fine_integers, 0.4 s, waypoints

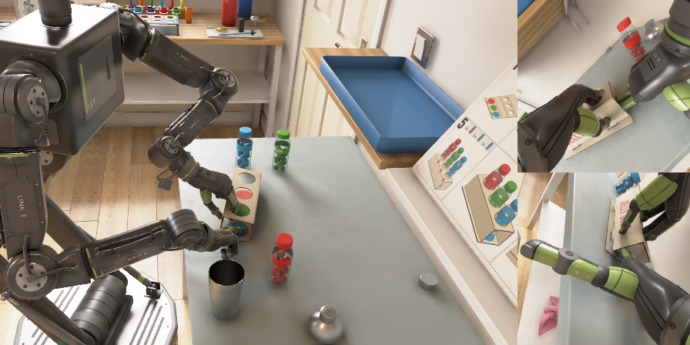R 424 -113 737, 29 -7 -95, 24 97 1, 96, tips 123 4 33, 30 152 83, 7 161 90, -10 38 59, -28 36 54. L 398 -1 806, 25 2 -97, -96 -7 -26, 6, tips 15 -40 123, 23 -69 124, 8 -54 125, -10 -43 56, -22 -42 51. Base. Camera 580 -934 1610, -9 82 -57, 98 17 9
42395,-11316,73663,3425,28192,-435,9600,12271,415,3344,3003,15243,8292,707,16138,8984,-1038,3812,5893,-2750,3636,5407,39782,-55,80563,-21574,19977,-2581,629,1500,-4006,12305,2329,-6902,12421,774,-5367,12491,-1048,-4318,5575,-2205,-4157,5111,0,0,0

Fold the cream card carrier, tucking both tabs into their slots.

41829,-11845,72197,3080,28351,-1761,9600,12221,370,3331,3057,14366,9551,491,15260,10244,-1038,3816,5887,-2728,3648,5420,39764,-31,80106,-21223,19570,-3185,0,1664,-5576,11667,2326,-6944,12419,570,-4394,12020,-1020,-4280,5573,-2134,-4074,5177,-8,3,-1
